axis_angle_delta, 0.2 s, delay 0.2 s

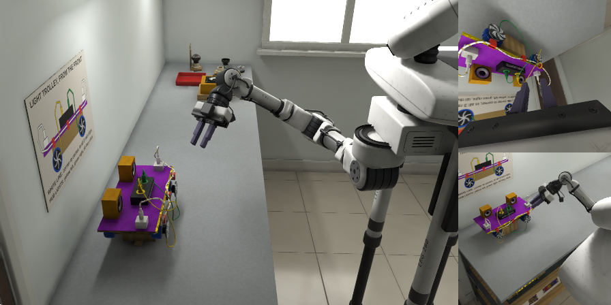R 705 -199 272, 43 61 -67, -81 58 0, 24. Base. Camera 724 983 868, -8 -88 -47, -100 8 2

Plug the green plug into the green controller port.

position: -0.3 0.1 0.1; rotation: 0.02 0.05 1.00 0.6; gripper: 6.4
